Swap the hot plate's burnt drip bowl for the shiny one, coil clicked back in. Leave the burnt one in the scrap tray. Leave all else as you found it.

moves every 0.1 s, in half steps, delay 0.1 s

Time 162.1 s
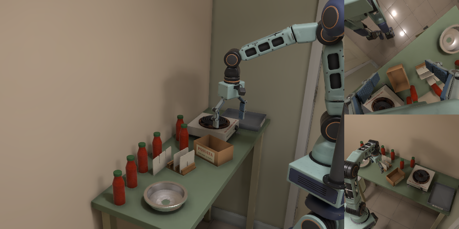C523 R560649584500600500418500442138e638549557

hold
B502500496
B508498485
B516496469
B524495454
B530493444
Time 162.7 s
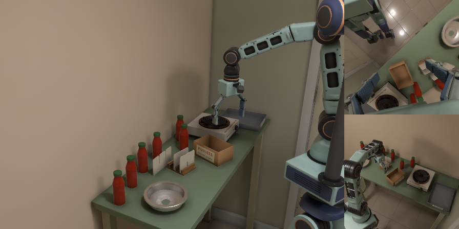C523 R561649598500600501414500449138e637549564

B535492435
B537491430
B537491428
B536490429
B533491436
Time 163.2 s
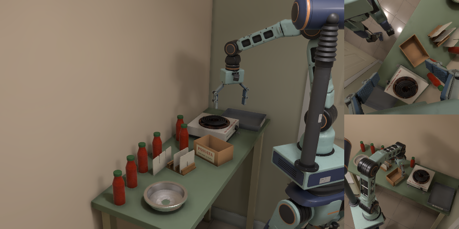C523 R572649641500600500404500473138e636549589

B529493445
B523495457
B516497470
B507499485
hold
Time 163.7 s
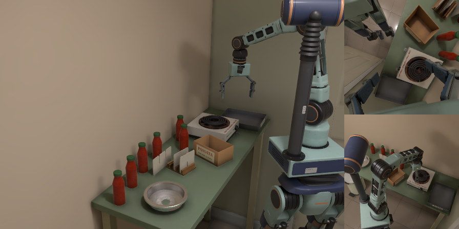C523 R583649664500600500401500487138e639549603

hold
hold
hold
hold
hold
R486504512500508500460
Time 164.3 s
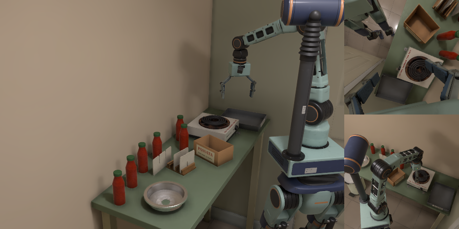C523 R583649663500600501401500487138e639549602

R469510527500516500460
R451516543500526500460
R439518553500534500460
R431520556500538500460
R431522558500538500472
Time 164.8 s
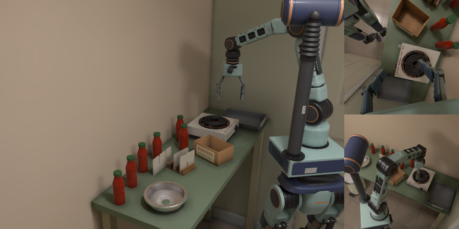C523 R572652673501600500400501509091e627554614

R431524558500538502500
R431528558502538502500
R435542557502536502500
R439554553502534502500
R459554535502522502500
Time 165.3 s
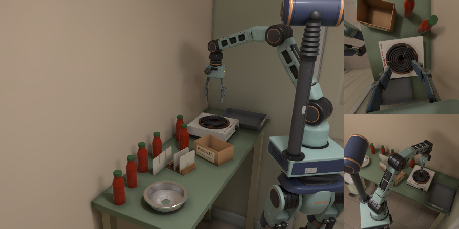C523 R554661688500600499410501543070e610568629

R480544518502510502500
R494524506502504502500
hold
hold
hold
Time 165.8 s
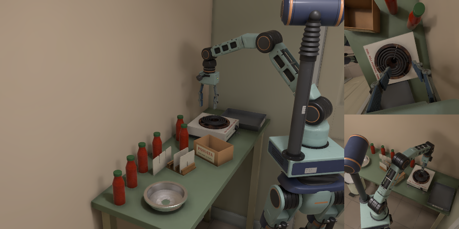C523 R549668692500600500413500550070e607572631

hold
R500520500
R498540500
R498558500
R496562500
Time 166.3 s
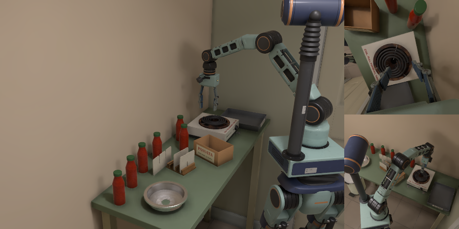C523 R549674692500600500413500550070e605574633

R498550502500498500500
R500538500
R500528500500500500500
R500524500
R500514500
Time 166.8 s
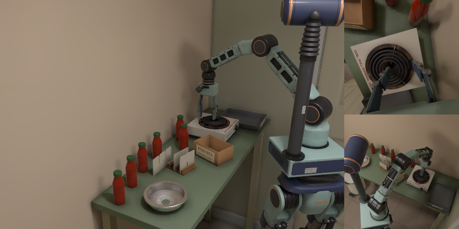C523 R549686692500600500413500549070e603578635

hold
hold
R500500500500500500462
hold
hold
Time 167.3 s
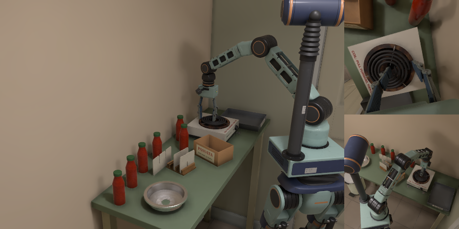C523 R549687692500600500413500549065e603578635

hold
hold
hold
hold
hold
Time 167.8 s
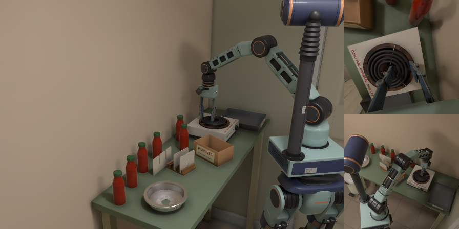C523 R549687692500600500413500548051e603578635

R510498494
R520498488
R530498483
R536496481
R526492487
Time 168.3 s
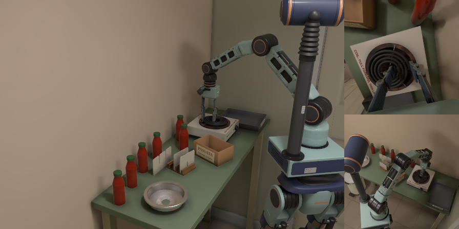C523 R553687690500600500413500549050e606574633

R522486489
R514462492
R506444498
R500446500
R498462500
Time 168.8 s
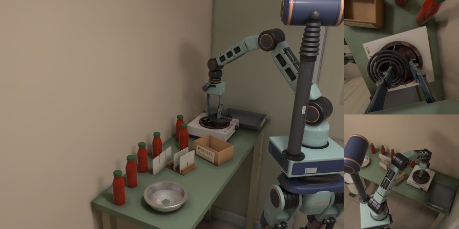C523 R557678688500600500413500549050e610569629

R498480500
R500494500
hold
hold
R498492486498492500500
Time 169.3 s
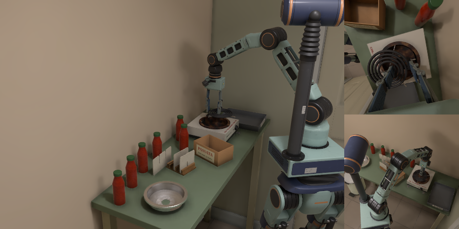C523 R557675688500600500413500549050e610568629

R493484466498484500500
R487486436496478500500
R484494408494472500500
R480498396494468500500
R480498394492466500500
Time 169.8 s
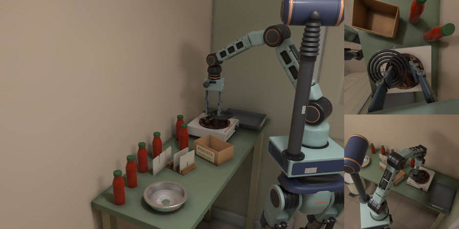C523 R553673669500600497404501529050e613563621

R480500392492466500500
R480500394492466500500
R482498394492466502500
R480498392492466502500
R480498394492466502500
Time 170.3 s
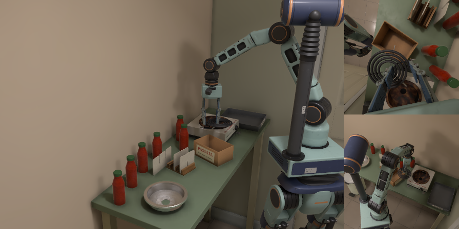C523 R547673640501600490400500496050e614559613

R480498394492466504500
R482498394492468504500
R482498394492468504500
R480498394492466504500
R480500394492466506500
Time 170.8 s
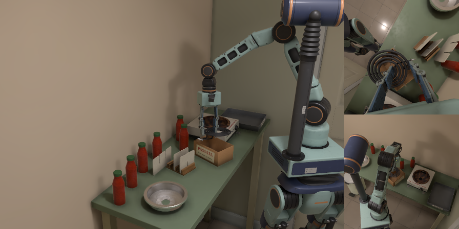C523 R541672611501599484406495465050e614558607

R480500396494468506500
R480498392494468506500
R480498394492468506500
R480504398492468506500
R482526406492470506500
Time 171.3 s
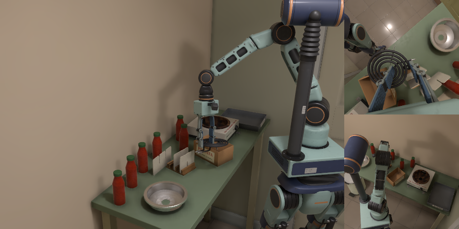C523 R535673582501598479422488439050e609559603

R486550418494474506500
R491578450496484504500
R496596478
R498594498
R500578502
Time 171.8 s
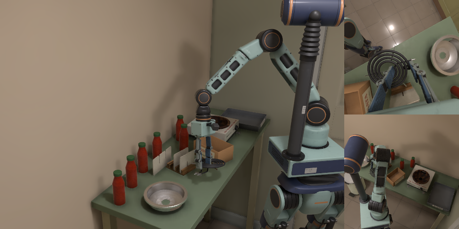C523 R533693570502597476431484430050e596568603

R502554502
R502530502
R502512502
R500504500502500502520
hold
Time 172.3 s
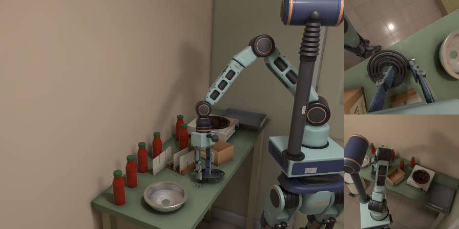C523 R533702570501597476431483430052e592572604

R500500500
hold
hold
hold
hold
R500478500
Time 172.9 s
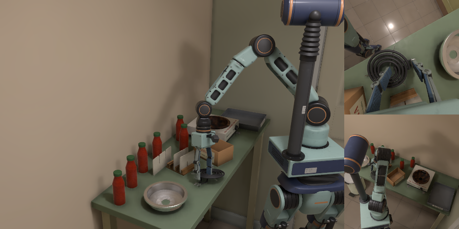C523 R533702570501597476431483430071e592572603

R500452502
R502424508500498500500
R506410518500494500500
R513422548502488502500
R520450578506482504463
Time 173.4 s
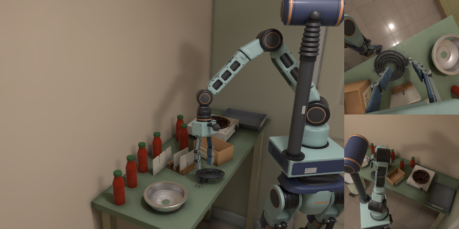C523 R534685573501597477433483427071e603563604

R524476599506476504500
R528494607506474504500
R528500609508474504500
R528500607508474504500
R526500607508474504500
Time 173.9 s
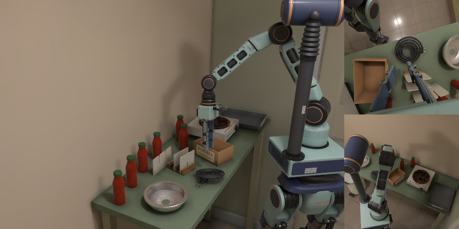C523 R541680601500599483452486413034e612559611

R526502607508474504500
R528502609508474504500
R528500605508474502500
R528500607510474502500
R528500609510474502500
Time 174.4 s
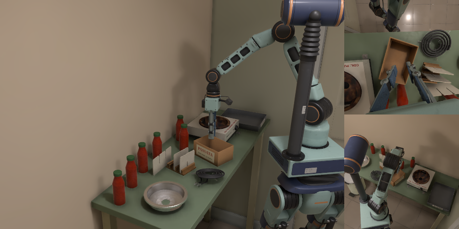C523 R549680629500599490476490404034e618559619

R528500605508474502500
R528502607508474502500
R526502603508476502500
R524500597508476500500
R518500574508482500500
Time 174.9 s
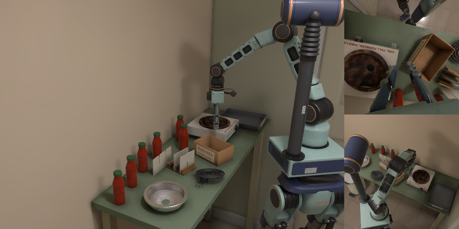C523 R557680658500600497499497400034e622562628

R513500548506488500500
R507500524
R502500508
R500500502500500500500
hold
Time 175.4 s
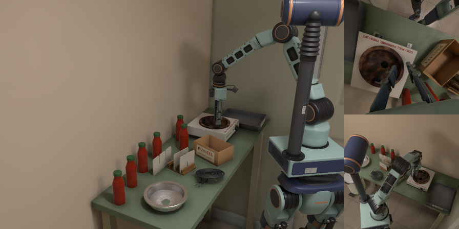C523 R560680667500600500507500400034e623563630

hold
R500514498
R502528498
R504534500
R502530500
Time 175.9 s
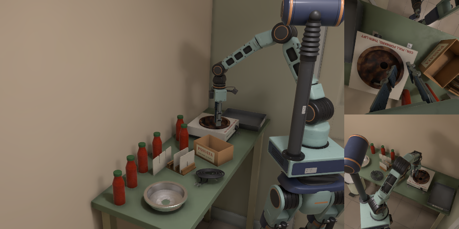C523 R560684667500600500507500400034e622564632

R500524498
R500516498
R500508500
hold
hold
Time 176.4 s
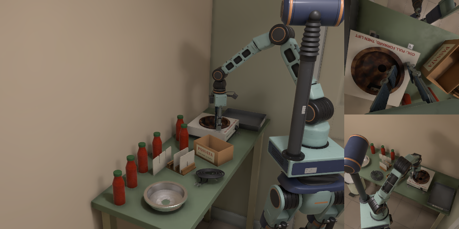C523 R561689667500600500507500400034e621566633

R500498500500500500466
hold
R500500500
hold
hold
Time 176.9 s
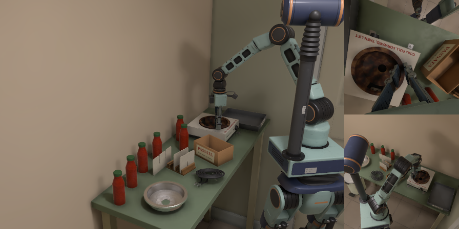C523 R560689667500600500507500400010e621566633

hold
hold
hold
hold
hold
R500478500
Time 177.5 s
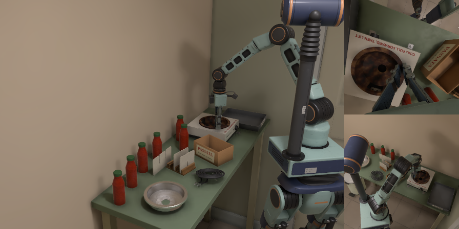C523 R561689667500600500507500400010e621566633

R500454500
R506430506
R518420516
R543446541
R567478564
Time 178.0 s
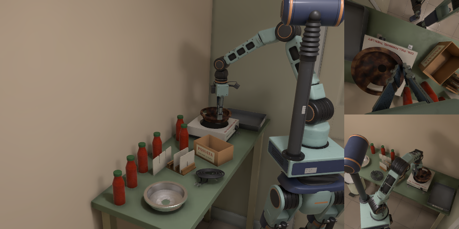C523 R565673671500600500507500400010e628560628

R576498574500500500500
R578500574
R578500572502500500500
R578500574
R576500574
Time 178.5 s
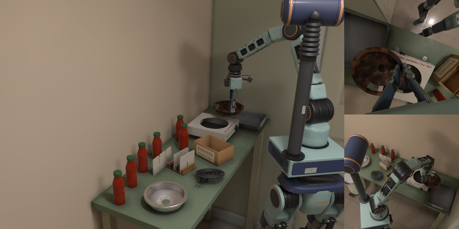C523 R586673691500600499508500400010e637560633

R576500574
R576504572
R572514568
R555540553
R539566537
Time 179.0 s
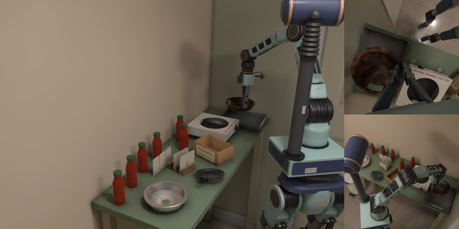C523 R606677708500600499508499400010e644565642

R518564516
R504546504
R500522498
hold
R500498500
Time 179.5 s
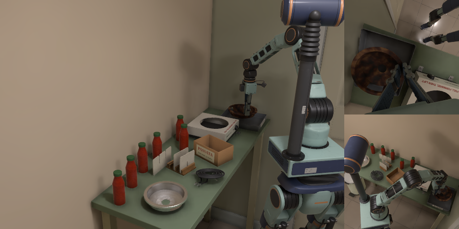C523 R608688710500600500508500400010e643569647

hold
hold
hold
R500522500
R500544502500500502500
R500548502
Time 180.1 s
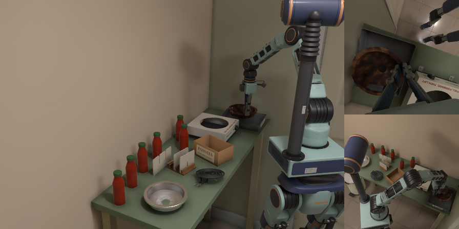C523 R608691710500600500508500400010e643571649

R502536502
R500518498502500500500
R500504500502500500524
R500498500
hold
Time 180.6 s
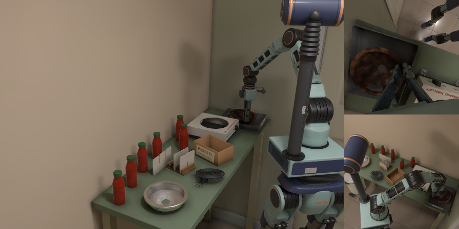C523 R608697711499600500508500400013e643573651

hold
hold
hold
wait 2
R500478500500498500500
R498454496500492500500
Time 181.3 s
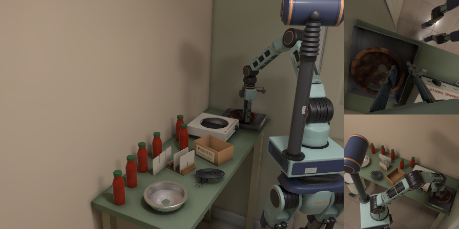C523 R608697711499600500508500400034e643572650

R489436476500486500500
R477436451500482500500
R464458427500482500500
R456484411500482500500
R450498403498482500500
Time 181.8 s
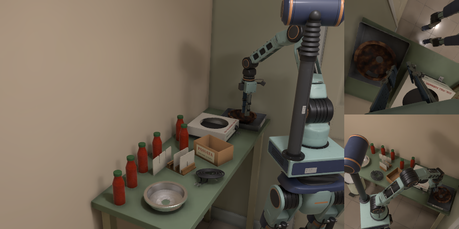C523 R602683699499600501522501402034e643562638

R448500401498484500500
R450500403498484500500
R452500403498484500500
R452500403500484500500
R450500403500484500500
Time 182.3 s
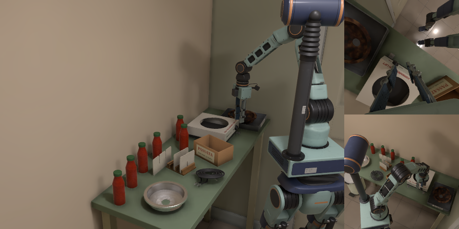C523 R588683673499600500537501407034e638556626

R452500405498484500500
R450500403498482500500
R452498405498484500500
R452500403498484500500
R452500403498484500500
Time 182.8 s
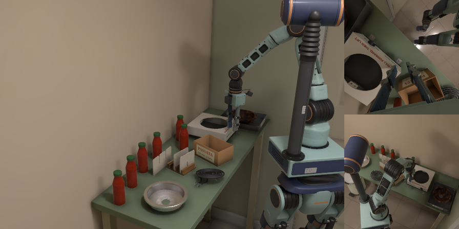C523 R575683647500600500551501414034e633554618

R452500405500484500500
R450500405500484500500
R450500403498484500500
R452500405498484500500
R452500403498484502500
